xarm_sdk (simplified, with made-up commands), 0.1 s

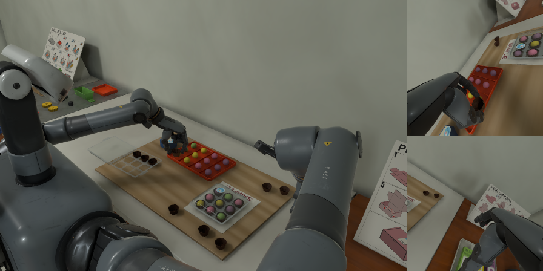R 482 -325 242, -1 1 -100, 99 -13 -1, 96, tips 17 -13 122, 29 106 123, 6 107 125, -18 107 121. L 581 266 85, 0 1 -100, -88 47 1, 15, tips 17 -24 123, 25 -68 125, 6 -44 71, -13 -40 63. Camera -87 -590 750, 60 63 -49, 72 -69 -1
right.set_servo_cartesian([481.7, -325.3, 241.8, -179.2, -0.2, 82.5])
right.set_gripper_position(850)
right.move_thumb(16.9, -12.7, 121.9)
right.move_index(29.1, 106.0, 123.5)
right.move_middle(5.6, 107.0, 124.6)
right.move_ring(-18.0, 106.8, 121.1)
left.set_servo_cartesian([580.6, 265.7, 85.2, 179.7, 0.3, -118.1])
left.set_gripper_position(136)
left.move_thumb(16.7, -24.0, 123.4)
left.move_index(25.4, -68.2, 124.6)
left.move_middle(5.6, -43.6, 71.3)
left.move_ring(-13.2, -40.3, 63.3)

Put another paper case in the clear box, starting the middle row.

right.set_servo_cartesian([481.5, -325.5, 241.8, -179.2, -0.2, 82.5])
left.set_servo_cartesian([550.4, 310.9, 85.1, 179.4, -0.4, -117.6])
left.set_gripper_position(105)
left.move_thumb(17.1, -26.8, 122.9)
left.move_index(25.5, -66.1, 124.2)
left.move_middle(5.6, -43.6, 71.2)
left.move_ring(-13.1, -40.4, 63.2)
